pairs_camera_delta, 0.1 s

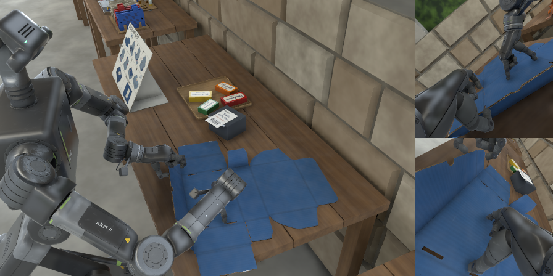R 43 228 1276, 7 80 60, -20 -58 79, 73, tips 15 -11 122, 15 109 122, 6 44 75, -10 40 66, -21 39 60. L -107 118 1325, 53 63 56, -84 48 25, 29, tips 15 -16 107, 16 -78 108, 6 -44 74, -10 -40 66, -21 -39 60. Base. Camera 973, -6 -79 -61

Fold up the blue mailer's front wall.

R: position x=-2 y=+8 z=+5 rotation rx=+0.5 ry=-0.6 rz=+0.3 grip=-4 thumb thumb_x=+2 thumb_y=+4 thumb_z=+1 index index_x=+2 index_y=+3 index_z=-2 middle middle_x=+0 middle_y=+0 middle_z=+0 ring ring_x=+0 ring_y=+0 ring_z=+0 little little_x=+0 little_y=+0 little_z=+0 | L: position x=+29 y=-3 z=+4 rotation rx=-0.8 ry=-3.9 rz=+5.1 grip=-2 thumb thumb_x=+2 thumb_y=-2 thumb_z=-1 index index_x=+0 index_y=+0 index_z=+0 middle middle_x=+0 middle_y=+0 middle_z=+0 little little_x=+0 little_y=+0 little_z=+0 | base forward=+0 left=+0 turn_left=+0.0
